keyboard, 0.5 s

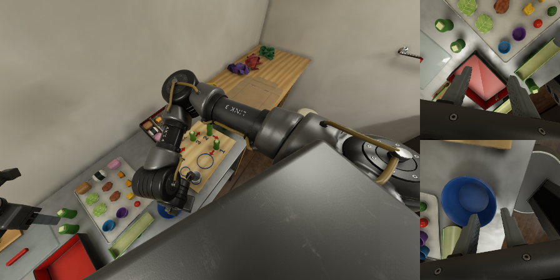R -122 600 106, -12 99 3, 96 12 -26, 32. L -475 457 42, 0 100 0, 99 0 -10, 54. Base. Camera 712, 0 82 57, 100 0 0

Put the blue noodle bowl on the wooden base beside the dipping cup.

R> f57 w1
